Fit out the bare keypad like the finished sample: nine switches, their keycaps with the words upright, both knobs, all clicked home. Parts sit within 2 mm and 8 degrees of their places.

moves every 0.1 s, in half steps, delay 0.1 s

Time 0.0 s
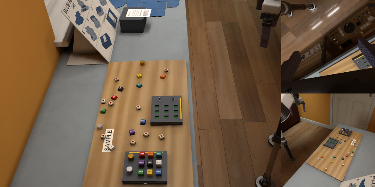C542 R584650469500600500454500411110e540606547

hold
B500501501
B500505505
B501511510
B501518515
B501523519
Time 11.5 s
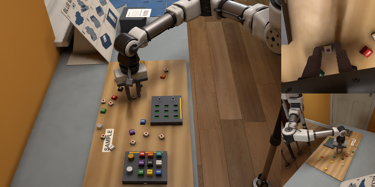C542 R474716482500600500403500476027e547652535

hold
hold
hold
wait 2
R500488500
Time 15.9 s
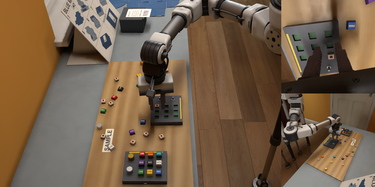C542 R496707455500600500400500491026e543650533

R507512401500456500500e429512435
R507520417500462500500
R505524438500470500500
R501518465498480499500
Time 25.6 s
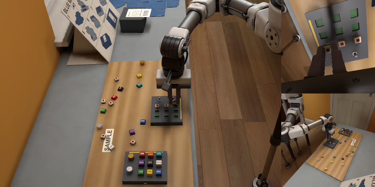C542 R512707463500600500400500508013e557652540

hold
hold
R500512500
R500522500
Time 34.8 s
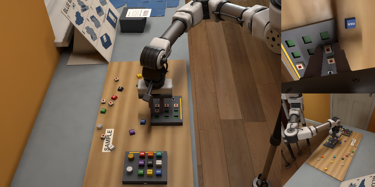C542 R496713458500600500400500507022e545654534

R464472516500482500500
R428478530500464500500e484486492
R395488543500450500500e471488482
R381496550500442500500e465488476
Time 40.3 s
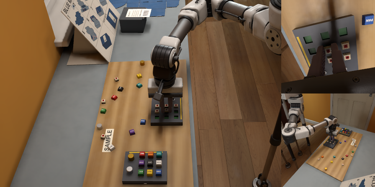C542 R504712457500600500400500507013e549654536

R500520500
hold
R501508498
R501498498
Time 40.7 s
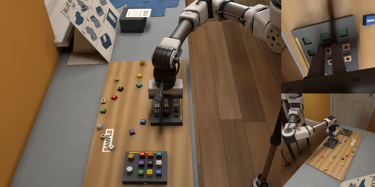C542 R504713457499600500400499507013e549655536

R501496498
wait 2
R500498500500500500510
R500500500500500500509
hold
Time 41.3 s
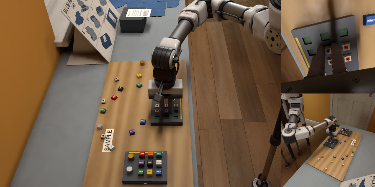C542 R504713457500600500400500507013e549655536

hold
hold
R500498500
R500486500
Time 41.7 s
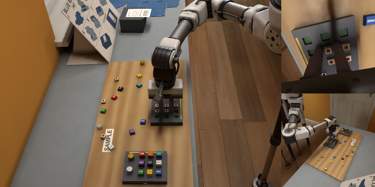C542 R504713457500600500400500507022e549655536

R493472497500502500504
R465470485500506500500
R429478473500510500500
R397490460500514500500
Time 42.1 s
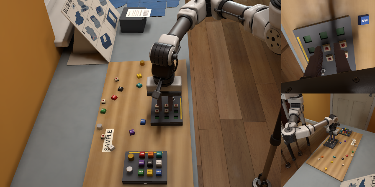C542 R501709456500600500400499508022e547653535

R380496454500516500500e415498433
R373500450500518500500e416504425
R373502450500518500500
R373508450499518502500
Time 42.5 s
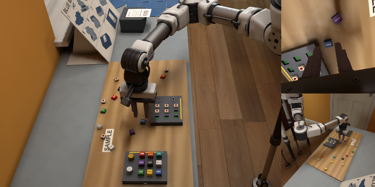C542 R479707447500600500402500519026e530652522

R376512454499518502500
R393518460501516503500
R417522469501512503500
R453518482
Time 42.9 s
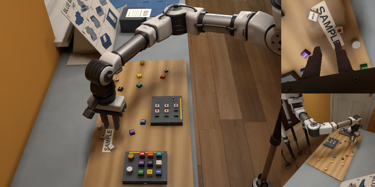C542 R455709438501600500405501531026e516651505

R478512494
hold
hold
R500502500500502500500
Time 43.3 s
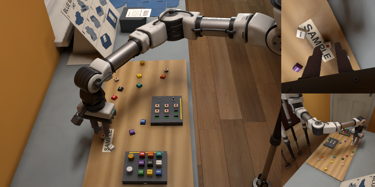C542 R449712435500600500406500533026e514652499

hold
hold
R500512500500498500500
R502522501
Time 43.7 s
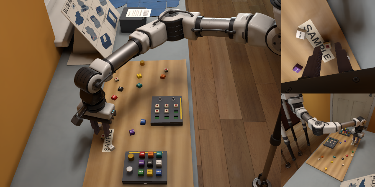C542 R449712435500600500406500534026e513652499

R503522499
R500514500
hold
R500502500
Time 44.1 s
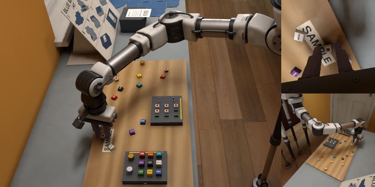C542 R449716435500600500406500533026e514654499

hold
R500500500500500500473
hold
hold
hold
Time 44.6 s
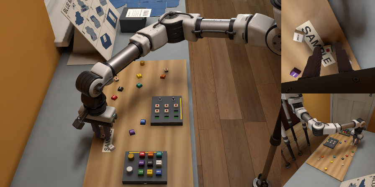C542 R449716435500600500406500533026e514654499

hold
R500500500
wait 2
R500488500
R505476503500498500500
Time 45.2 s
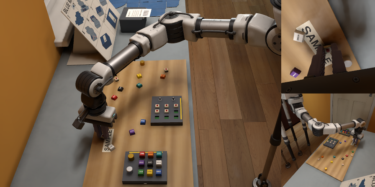C542 R449716435500600500406500533013e514654499

R531464510500496500500
R561462520500492500500
R592466531500488500500e543494572
R611474537500486500500e558502583
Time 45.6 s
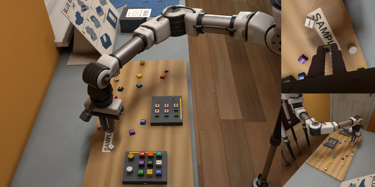C542 R457709438499600500404499529013e516651505

R621484540499486497500
R624490542499486497500
R624494542501484498500
R627496541501484498500
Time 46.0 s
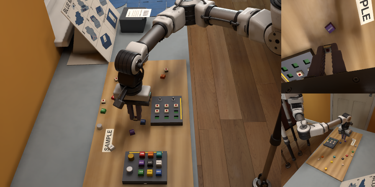C542 R481706446499600500402499520013e529651521

R625500540501486498500e579508562
R621504540499486497500
R599510534499488497500
R575512525501492498500
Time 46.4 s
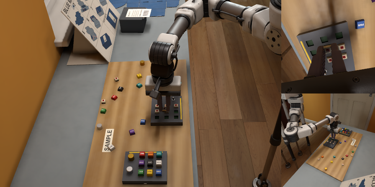C542 R505706454499600500400499510013e545652534

R540508513501496498500
R515504505
hold
hold
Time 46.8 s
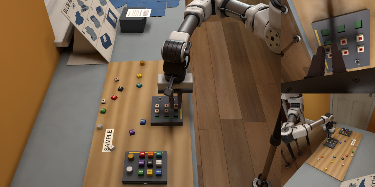C542 R512708457500600500400500507013e552653538

hold
R500512500
R502522501
R502526501
R500522500
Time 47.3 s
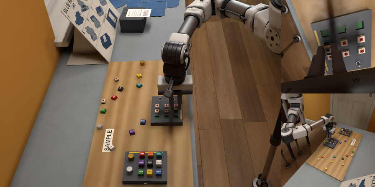C542 R512710457500600500400500507013e552654538

R500522500
R500524500
R500520500
R500518500500498500500
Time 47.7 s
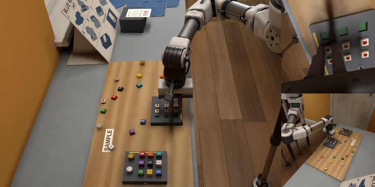C542 R512713457500600500400500507013e553655538

R500508500
R500498500
R501494498
Re502508501
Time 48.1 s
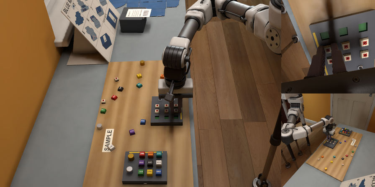C542 R512713457500600500400500506013e553655538

hold
hold
R500498500500500500510
R500500500500500500509
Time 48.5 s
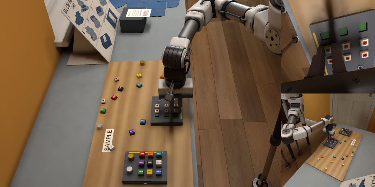C542 R512713457500600500400500506013e553656538

hold
hold
hold
R500498500
R500486500
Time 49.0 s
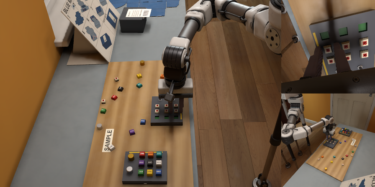C542 R512713457500600500400500506022e553656538

R495474502500500500504
R465472512
R429480524500498500500
R398488533500496500500
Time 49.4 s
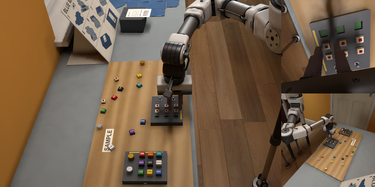C542 R510709458500600500400500506026e552654538

R384494538500494500500
R376498541500494500500
R374500542500494500500e456496472
R374504542e455498470
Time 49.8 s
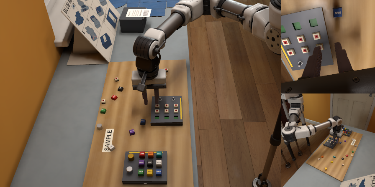C542 R488707464500600500400500503026e546650535

R376506543501496503500e449500462
R376510543501494503500
R378512542
R396518537502496501500
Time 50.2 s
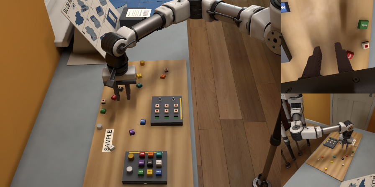C542 R463708472501600500400501499026e535650527

R420520528501496503500
R453518515
R479512508
hold
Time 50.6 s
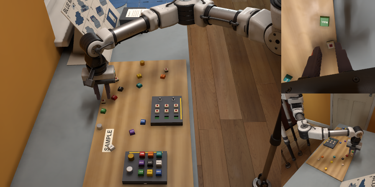C542 R446711478500600500400500497026e527650519

hold
R500502500
hold
hold
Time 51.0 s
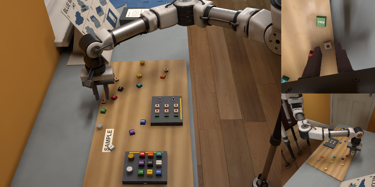C542 R445712478500600500400500497026e527651519

R500512500
R500522500
R500522500501498498500
R500512500
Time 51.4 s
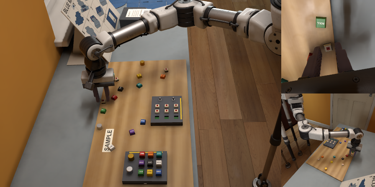C542 R445715478500600500400500497026e527652519

R500504500500500500500
hold
hold
hold
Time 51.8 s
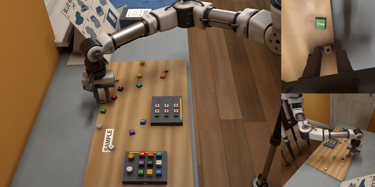C542 R445716478500600500400500496026e527652519

R500500500500500500473
hold
hold
hold
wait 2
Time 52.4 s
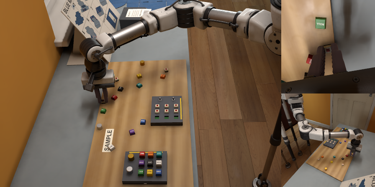C542 R445716478500600500400500496013e527652519

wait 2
R500488500
R504476497
R527462484500502500500
R560458467500504500500
R591464448500506500500
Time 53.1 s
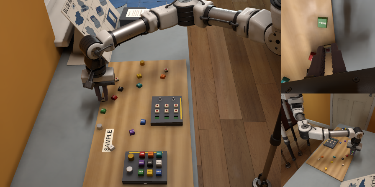C542 R447712477500600500400500497013e528650520

R609476439498506499500e538502536
R620486435499506497500e536510531
R623492432499506497500
R624498431499508497500
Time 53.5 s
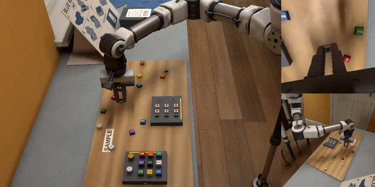C542 R467706466499600500400499501013e535650527

R619504433499508497500
R597508445499506497500
R572512461
R539510479498502499500
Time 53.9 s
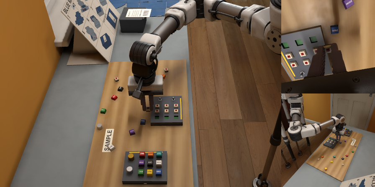C542 R490706454500600500400500506013e540651530

hold
hold
hold
R501510498
